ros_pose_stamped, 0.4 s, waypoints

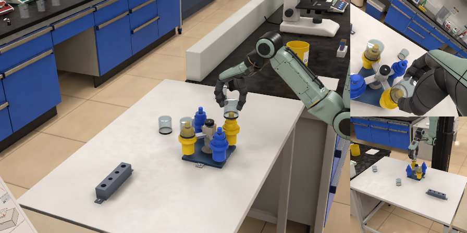R 473 126 1016, 0 0 -100, 99 17 0, 43, tips 19 24 148, 31 86 150, 8 86 150, -13 51 67. Base. Camera -545 1249 1755, 68 -58 -46, -66 -75 -3
pose: {position: {x: 0.4731, y: 0.1256, z: 1.0156}, orientation: {x: -0.643, y: -0.766, z: 0.002, w: 0.001}}
gripper: {position: 0.0430}
thumb: {thumb_x: 0.0194, thumb_y: 0.0240, thumb_z: 0.1484}
index: {index_x: 0.0313, index_y: 0.0861, index_z: 0.1500}
middle: {middle_x: 0.0078, middle_y: 0.0860, middle_z: 0.1499}
ring: {ring_x: -0.0133, ring_y: 0.0511, ring_z: 0.0670}
base: {forward: 0.0000, left: 0.0000, turn_left: 0.000}

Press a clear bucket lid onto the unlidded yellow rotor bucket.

pose: {position: {x: 0.4731, y: 0.1256, z: 0.9906}, orientation: {x: -0.643, y: -0.765, z: -0.001, w: 0.000}}
gripper: {position: 0.0285}
thumb: {thumb_x: 0.0214, thumb_y: 0.0462, thumb_z: 0.1434}
index: {index_x: 0.0297, index_y: 0.0744, index_z: 0.1477}
middle: {middle_x: 0.0076, middle_y: 0.0744, middle_z: 0.1466}
ring: {ring_x: -0.0133, ring_y: 0.0512, ring_z: 0.0669}
